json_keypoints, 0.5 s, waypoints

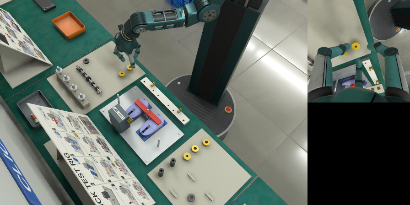R 337 -289 61, -4 10 -99, -36 93 11, 50, tips 0 -33 152, 29 17 153, -29 17 152. Base. Camera 971 211 1051, -44 -25 -86, -54 84 3
{"arm": {"points": [342.5, -300.3, 180.2, 349.9, -321.2, 57.2, 325.0, -256.0, 64.6], "thumb": [0.0, -33.1, 152.4], "index": [29.2, 16.8, 152.7], "middle": [-28.9, 16.7, 152.2]}, "base": [0.0, 0.0, 0.000]}

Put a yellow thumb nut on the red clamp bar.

{"arm": {"points": [349.2, -300.1, 154.2, 354.6, -315.6, 31.8, 334.0, -261.6, 37.9], "thumb": [0.0, -28.1, 152.4], "index": [22.5, 12.9, 151.7], "middle": [-23.3, 13.8, 151.7]}, "base": [-0.1, 0.0, 0.000]}
